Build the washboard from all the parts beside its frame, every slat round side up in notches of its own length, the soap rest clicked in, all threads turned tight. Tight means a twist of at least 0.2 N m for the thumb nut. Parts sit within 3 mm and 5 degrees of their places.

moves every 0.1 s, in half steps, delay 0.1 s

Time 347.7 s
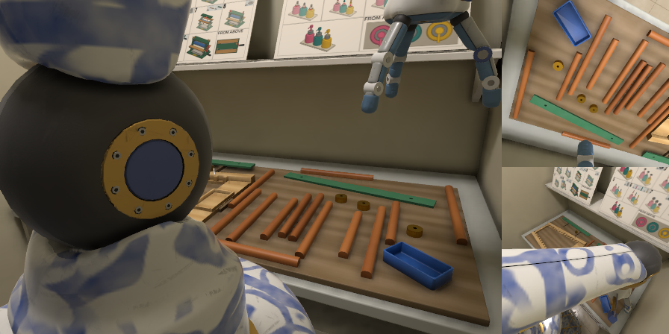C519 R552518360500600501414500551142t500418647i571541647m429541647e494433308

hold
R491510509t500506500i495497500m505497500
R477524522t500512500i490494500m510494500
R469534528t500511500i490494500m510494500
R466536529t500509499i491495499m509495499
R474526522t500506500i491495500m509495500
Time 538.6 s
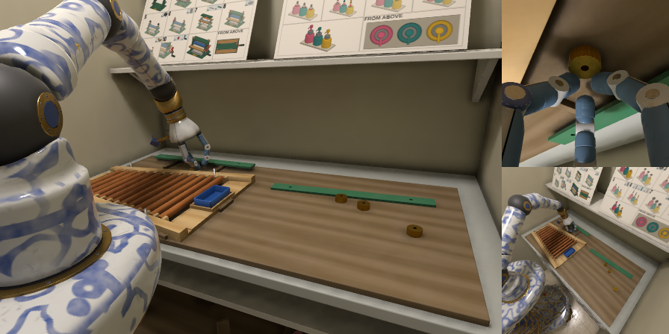C519 R451580489529596507529484594012t500486646i512507647m487507646e427482413

R477500504500522504500
R492498502501510503500
R502480508508510502500
R508462518517520502500t500497500i503502500m498502500
R511462534529538505500t500491500i507504500m493504500
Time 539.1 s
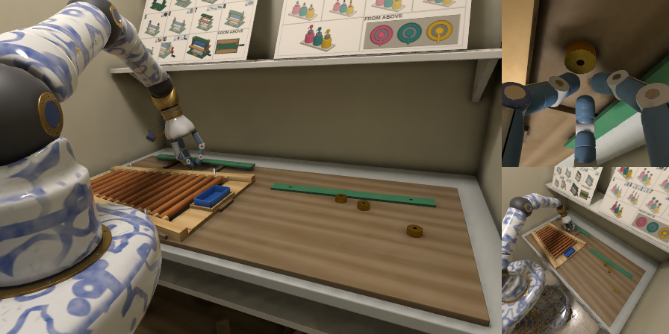C519 R448576491526596507548481586013t500485646i513507647m487507646e426483413

R515476547540552510500t500487500i511507500m489507500
R518488555545560513500
R519494553546560516500t500494500
R518500555546560520500
R519506553547558523500
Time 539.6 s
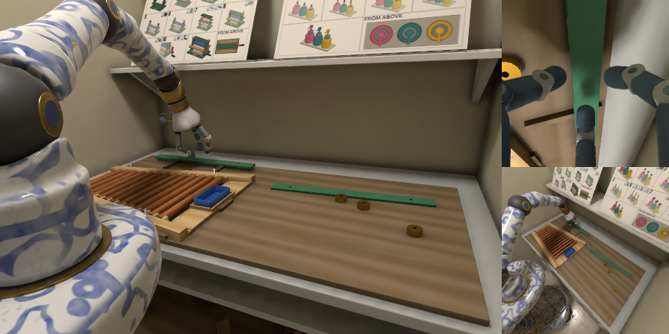C519 R451573504523593527583466545038t500473647i523514647m477514646e426483413

R518514551544554524500i501500500m499500500
R514522542536544522500
R508516527522526514500
hold
hold
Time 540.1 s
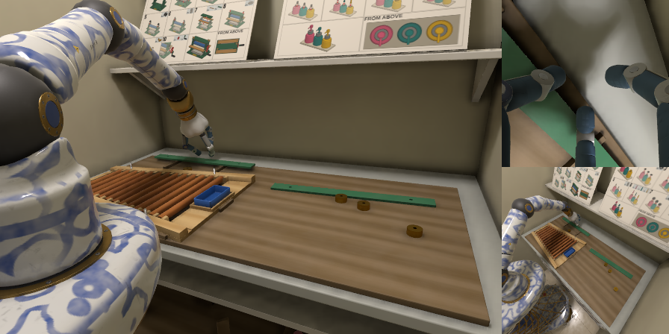C519 R454576515521587545597476502039t500472647i524514647m476514646e427487415

R501500498
hold
hold
R502510501
R499520497
R492518482
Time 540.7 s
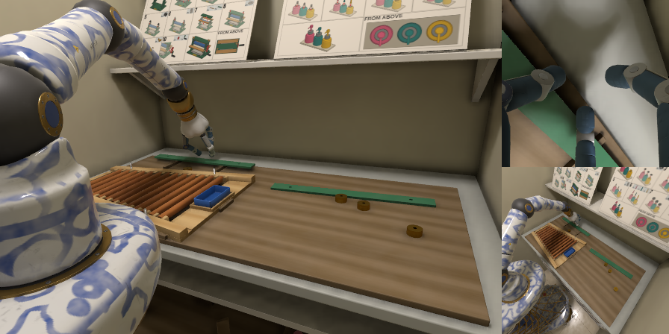C519 R455577515521587545597476502039t500472647i524514647m476514646e427488415

R481506464
R478502454
R478502456
R488502473m498499501
R494496490m497499501
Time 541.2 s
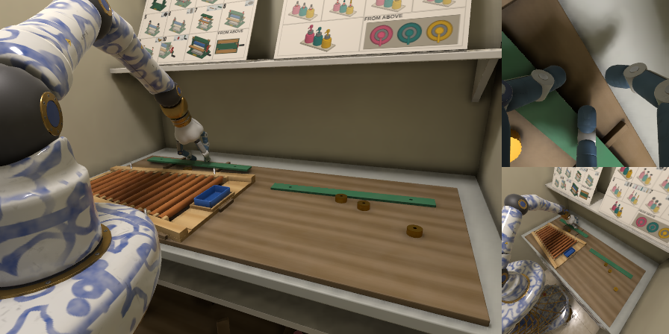C519 R450579506521586546597476502039t500472646i524514647m478515646e422480411

R498470499
R499438497496500503500m497499501
R494414485484500509500m499500500
R488416475469500515500m501500500
R486476467460500519500
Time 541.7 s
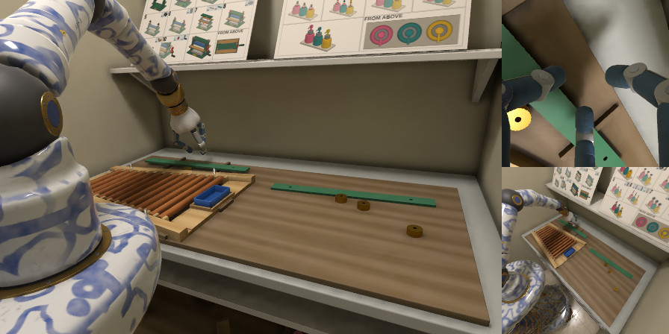C519 R449568504518589541598478503040t500472646i524514647m475513647e423474408

R483546464459500521500
R488586475469500515500
R493584487482500508500
R497552494491500504500
hold
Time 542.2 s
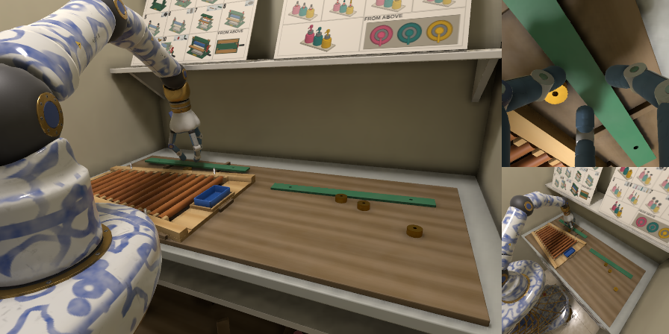C519 R446577496506599514599493508039t500472646i524514647m476514647e430484414

hold
R500506500m499500500
R500502500
R500482500503500499500t500499501
R500460500505500498500m498500501
R501446498505500498500m499500500
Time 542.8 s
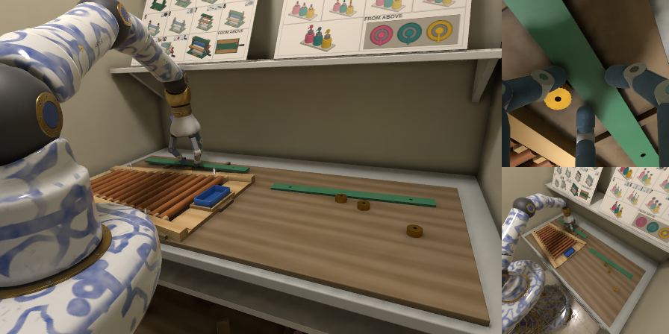C519 R445576496505599514599494508039t500472647i524514647m476514646e430482413

R500452500
R500472500
R500490500t500500499
hold
hold
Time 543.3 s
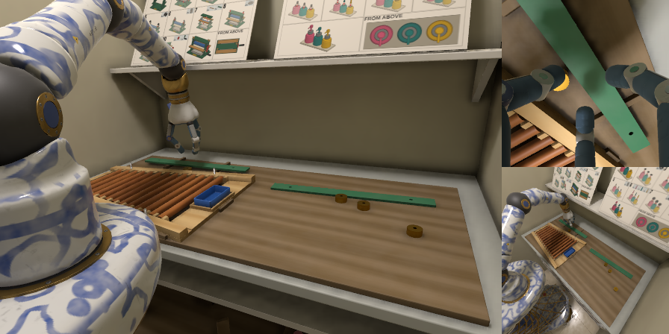C519 R445568496506599516599493508040t500472647i524514647m476514646e429478411

hold
Rt500492503i507504502m494504503
Rt500475506i522513505m479513505
Rt500459503i537521502m463522502
Rt500459499i539523498m461523498
Rt500469495i528516495m471516495
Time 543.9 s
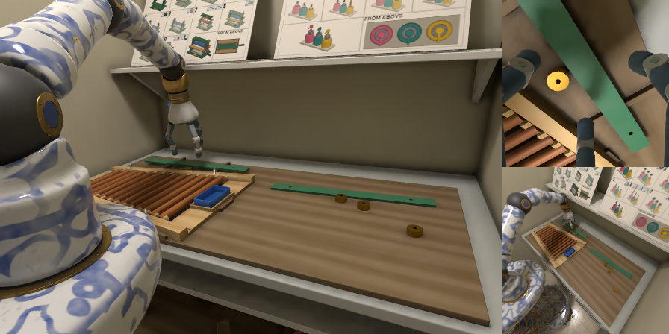C519 R445568496506599515599493508100t500441652i550529651m450529651e430479411

hold
hold
Rt500498499m498501499
R500502500t500505500i498499500m502499500
R500520500498498499500t500513500i493496500m507496500
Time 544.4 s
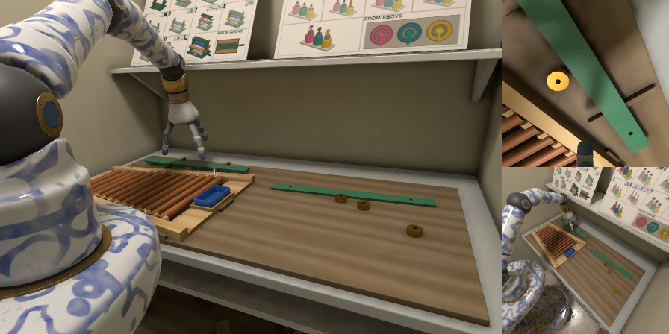C519 R445568496506599515599493508142t500419647i570540647m430540647e430479411

R499540497498496499500i490494500m510494500
R501550498496496500500t500509499i491495499m510495499
R500548500495498502500t500506499i491495499m509495499
R500532500t500505500i490495500m510495500
Rt500505500i489494500m511494500
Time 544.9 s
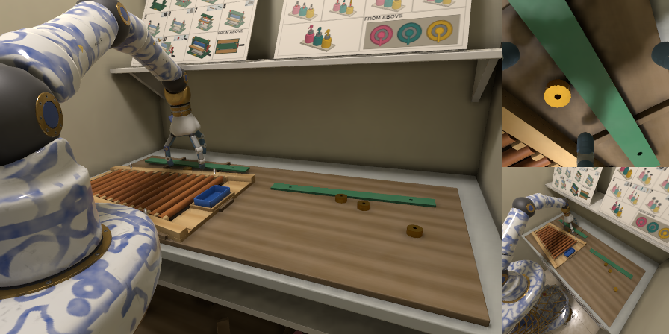C519 R445579496505599512599493510113t500435647i556532646m444532646e430486414

Rt500505500i489494500m511494500
Rt500507500i490494500m511494500
Rt500508500i490494500m511494500
Rt500508500i490494497m511494497
Rt500508500i490494493m510494493
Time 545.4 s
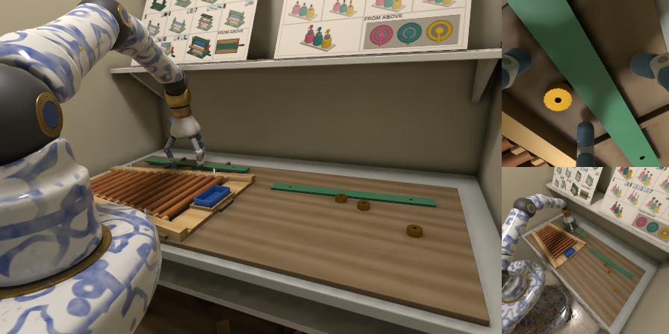C519 R445579496505599512599493510082t500445647i540523646m461523646e430486414

Rt500508500i490494490
Rt500509500i495497494m504497494
Rt500511494i496498494m504498494
Rt500512490
Rt500510492i497498498m502499498
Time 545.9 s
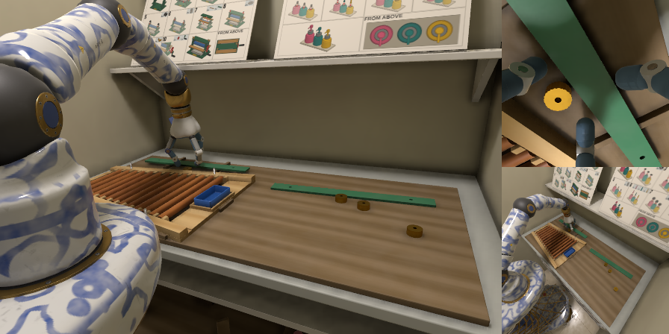C519 R445579496505599512599493510056t500460642i529517635m470517636e430486414

Rt500513498i487492493m513492493
Rt500499501i501500500m500500499
Rt500500497
Ri507504503m493504503
Rt500500496
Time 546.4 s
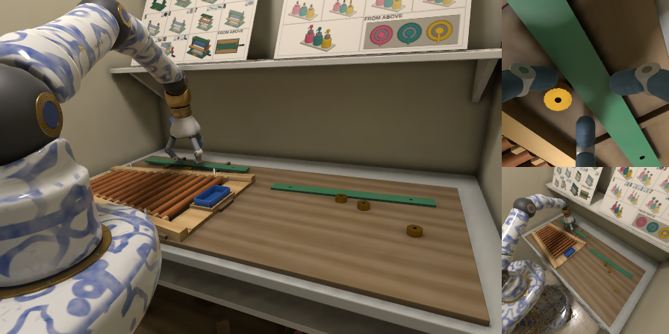C519 R445579496505599512599493510048t500466637i528516634m473516634e430486414

hold
hold
R501518503490500506500
R501532503481500510500t500504498i498499498m502498498
R504528502485500507500t500506498i496498498m504497498
hold
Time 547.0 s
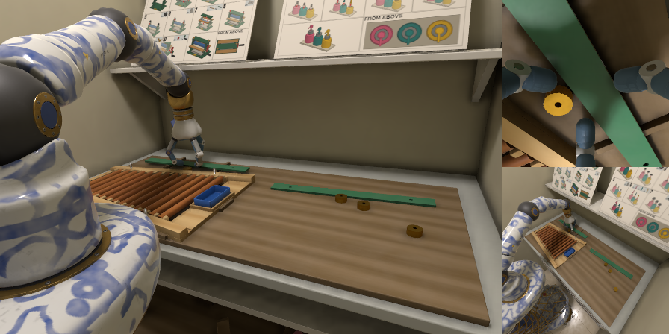C519 R445583496501600504599498510049t500468634i528516634m471516634e434496417

Rt500502499i501500500m504498499
Ri501500500m504498499
hold
Rt500501500
Rt500502500i499500500m501500499
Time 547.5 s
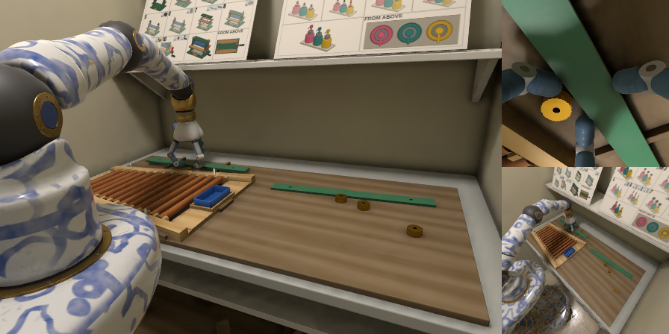C519 R445584496501600503599499510043t500472633i529516634m476513633e434496417

Rt500504499i496498499m504499498
Rt500505499i494497498m505498498
Rm505498498
Rt500503499
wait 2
R498482499510500494500
R496462495518498492500
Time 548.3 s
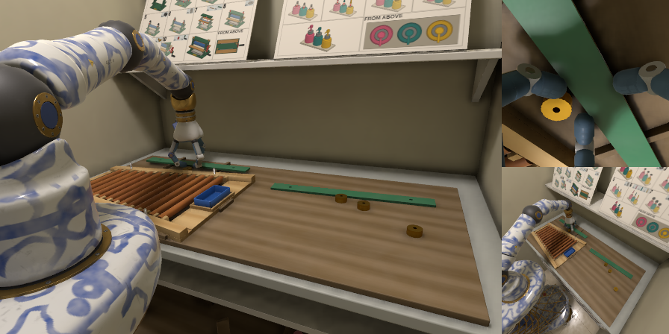C519 R445584496501600503599499511039t500474632i528517633m478511631e434496417

R484446475506496497500t500502499i495497497m503499499
R471446457491494504500
R459460441487492507500
R452480428491490504500
R456502430495488502500
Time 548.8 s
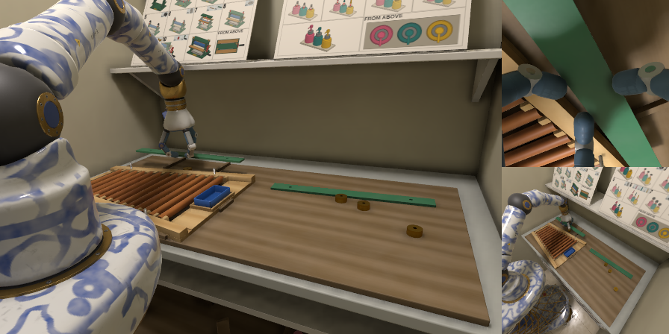C519 R440573488501600506599498515037t500475632i528516633m479510631e429478411

R463518443496490500500m502501499
R477516467
R491506488
R499500497500500500500
hold
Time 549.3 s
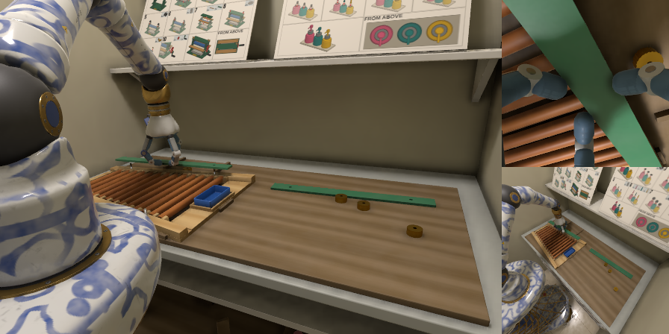C519 R432575476501600503598498521037t500475632i528516633m479511631e425469406

hold
R499504497498498499500
R498508495499496497500
R497512496
R498514499
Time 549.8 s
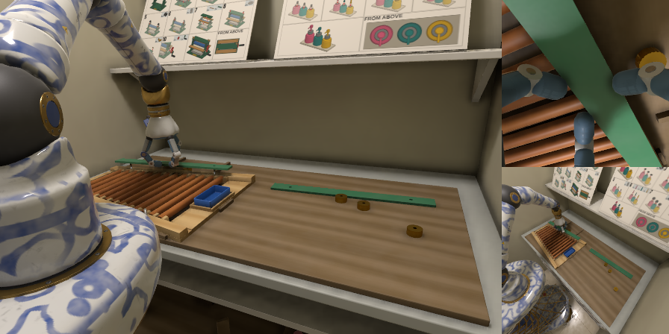C519 R432576475502600503597498523037t500475632i528516633m479511631e424470406

R500518500
R500518500
R500512500
hold
hold
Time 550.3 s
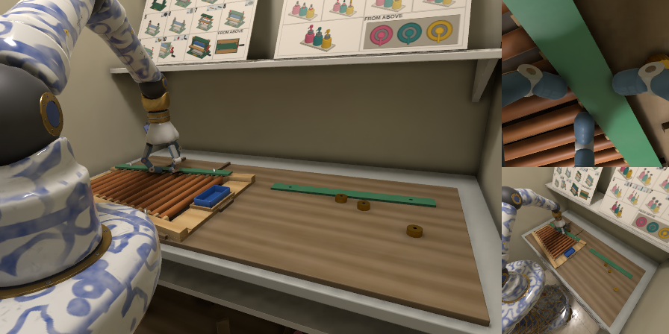C519 R432580475502600503597497523037t500475632i528516633m480511631e424472407

Ri496497498m502501500
Rt500501500i499499500m501500500
R501498498t500499500i500500501m499500500
Rt500498500i501501502m499501500
Rt500497500i502501503m498501500
Rt500497500i503502504m497502500
Rt500495501i505503507m493504503
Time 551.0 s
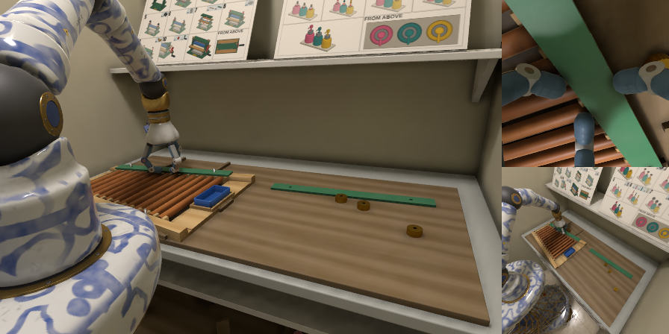C519 R432580475502600503597497523040t500474632i529517635m479511631e424471407

Rt500494502i504502505m492505504
Ri501500501m494504504
Rt500497502i498499498m496503503
Ri497498496
R500498500
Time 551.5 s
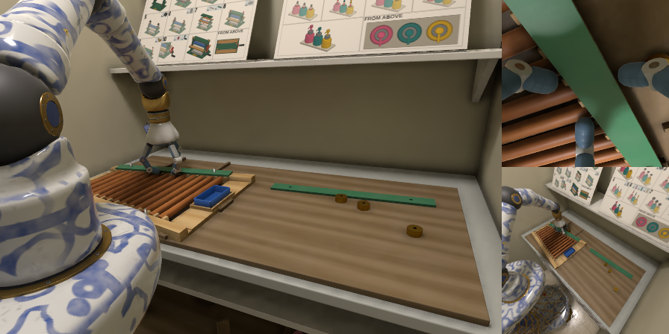C519 R432580475502600503597497523053t500467635i532519639m470517636e424471407

R500496500t500499501
R500488500
R500480500t500499501
hold
hold
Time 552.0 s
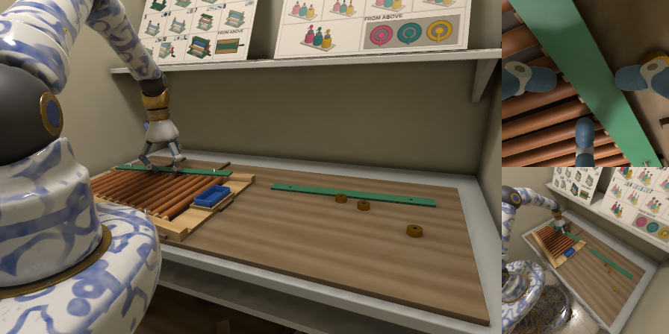C519 R432578475502600503597497523053t500466636i530518637m470517636e424470406

R500500500
hold
R506498497
R541492484
R581484469499502502500t500501499
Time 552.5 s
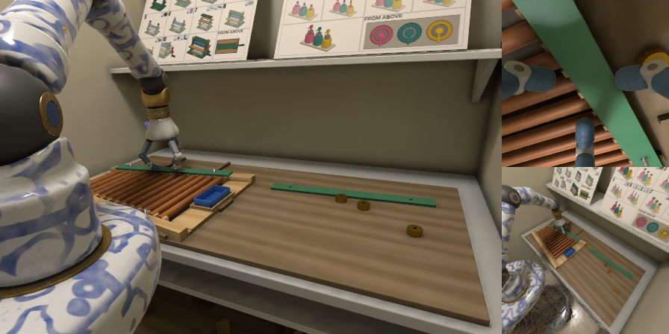C519 R433577475502600503597497523054t500465636i530518637m470517636e424470406

R612486458i499499499m501500499
R626492453497502501500
R630496450497504501500
R631498448
R633500449500502500500
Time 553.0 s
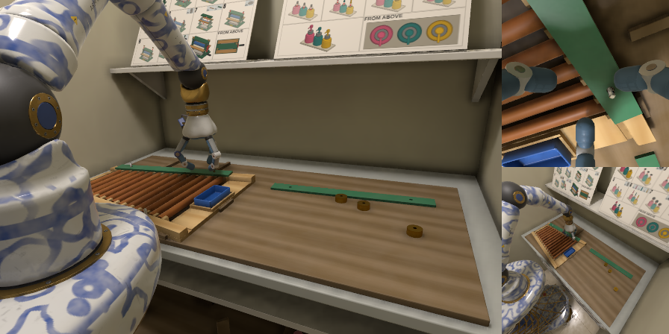C519 R467574462501600502598499520052t500466635i530517636m471517635e443463401

R633502449498504499500
R632502451
R633502449500502500500
R631504448499504502500
R633506449
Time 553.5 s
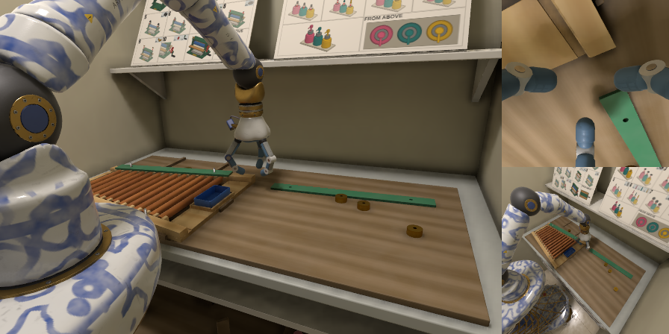C519 R503575449500600502598499518051t500466635i530517636m471517635e462465396

R632508451498502499500
R630508450500504500500
R631512448500504500500
R629516452
R612522458498502499500
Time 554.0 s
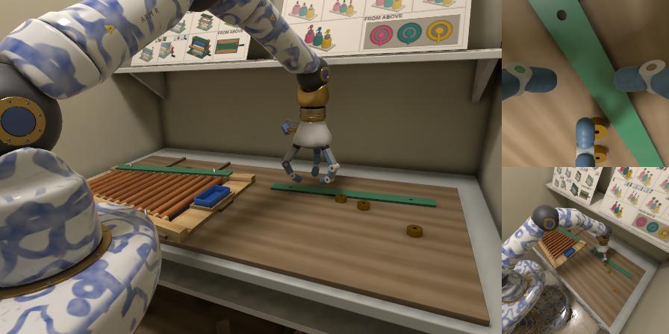C519 R535578437500600501599500515051t500466635i530517636m471517635e478474393

R590526465
R552518480501502498500
R517506493
hold
hold
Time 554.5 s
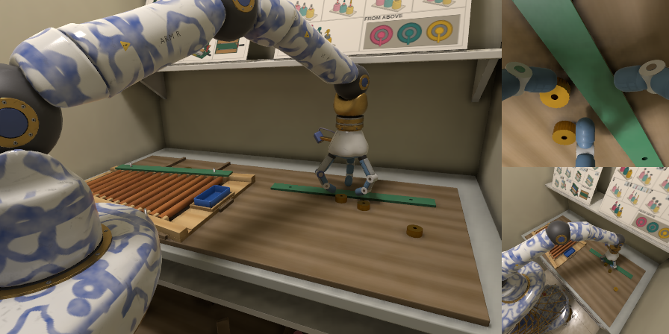C519 R550582431500600501599500514051t500466635i530517636m471517635e490486389

R500518500
R500532500
R501526503
R500510500
Ri500501500
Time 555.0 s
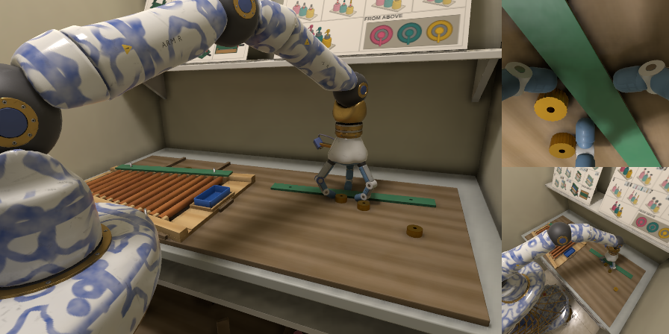C519 R551586432500600501599500514051t500467635i529517635m471517635e490488390

Rt500501499i498499498m502499498
Rt500504498i496498498m504498498
R500504500t500505498
Ri499500500m504498499
Ri501501500m504498499
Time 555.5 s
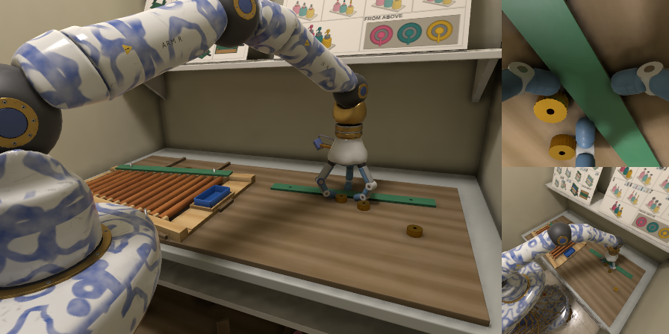C519 R551586432500600501599500514045t500470633i527516633m474515633e490488390

hold
Rt500502500
Rt500502500
Rt500503499i497498499m502499499
Rt500505499i494497498m505497498
hold
Rt500504499
Ri495496498m502500499
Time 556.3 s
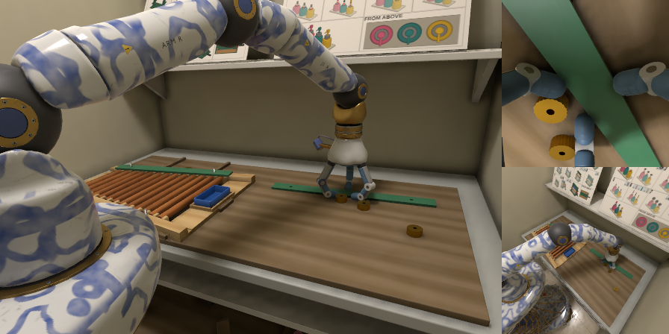C519 R551586432500600501599500514039t500474633i528517633m478511632e490488390

Rm502501499
hold
R498496499
R493474501
R484450500
R451446498500502500500i494495498m503501500
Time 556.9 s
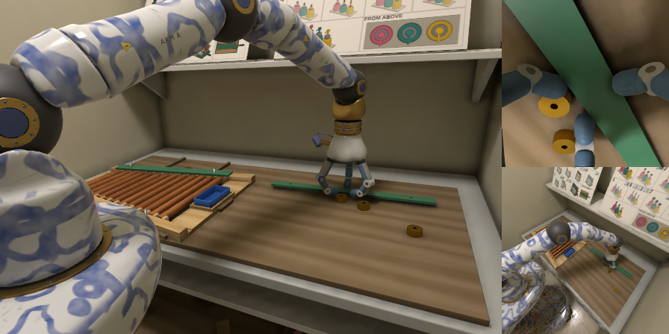C519 R549581432500600501599500514038t500475632i528516633m479512631e489484389

R421454495
R403466495500504500500
R398474495499506502500i494496497m503499498
R395482495
R394486494497504501500
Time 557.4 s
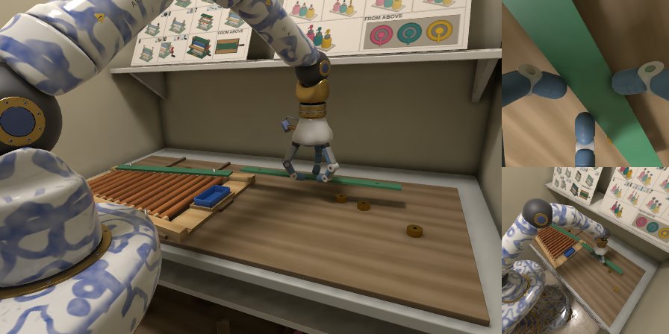C519 R527573430500600501599499511038t500475632i528516633m479511632e476467388

R394488494497504501500
R394490494499504502500
R395494495499504502500
R394494497499506502500
R394496497
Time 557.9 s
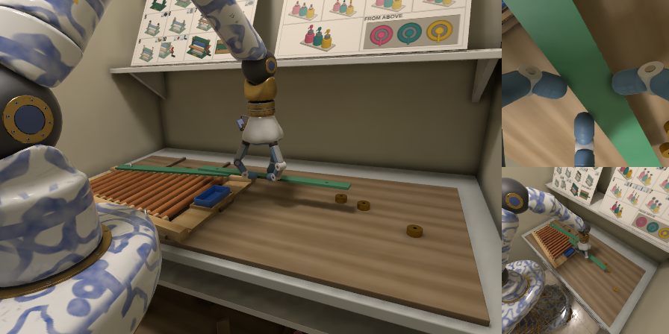C519 R496571429501600500600499506037t500475632i528516633m479511631e457452385

R394496494499504502500m502500500
R394498494500504500500
R395498495500504500500
R395498495499504502500
R395500495499506502500
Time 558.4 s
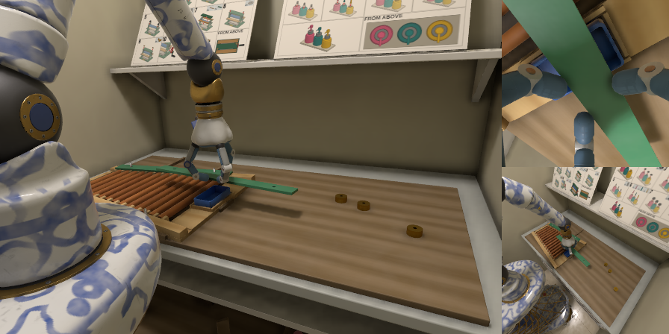C519 R468571427501600500600499503037t500475632i528516633m479511631e442446382

R395502495
R394502494499504502500
R396502494499504502500
R396502494499504502500
R395504495502504501500
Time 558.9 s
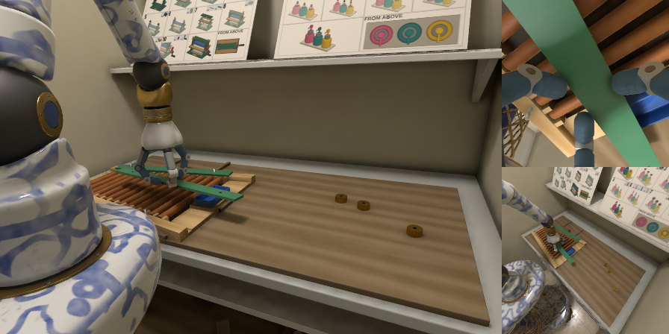C519 R440571425500600500600500498037t500475632i528516633m479511631e429443379

R394506494502504501500
R395506495499504502500
R398508495499504502500
R404512496500504500500
R418516496500504500500m502502499
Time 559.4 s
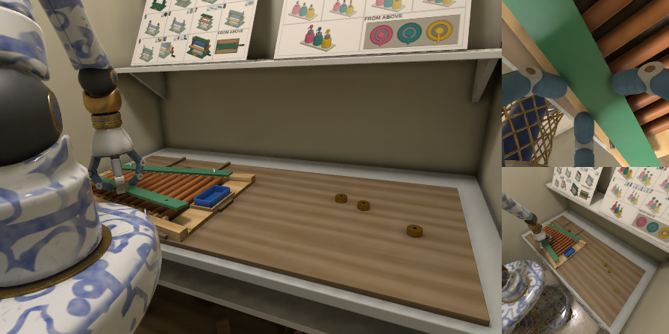C519 R413574423500600500600500494037t500475632i528516633m479511631e415444377

R451512498
hold
R500500500501500503500
hold
R500498500
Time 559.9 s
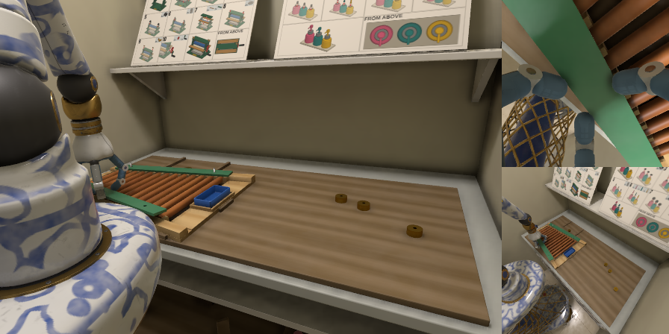C519 R407575423500600500600500493037t500475632i528516633m479511631e412446378

R500500500
R499506497498498499500
R497514496499498497500
R496522498499498497500
R498524499
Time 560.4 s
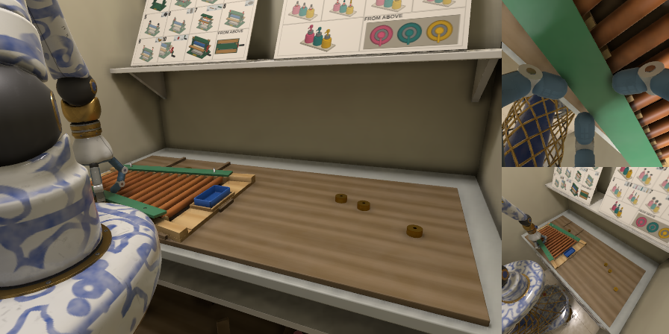C519 R406578423501600499600499494037t500475632i528516633m479511631e410447380

R500516500
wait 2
Ri496496498m502501500
Rt500501499i499499499m501500500
Rt500499500i500500501m499500500
Rt500498500i501501502m498501500
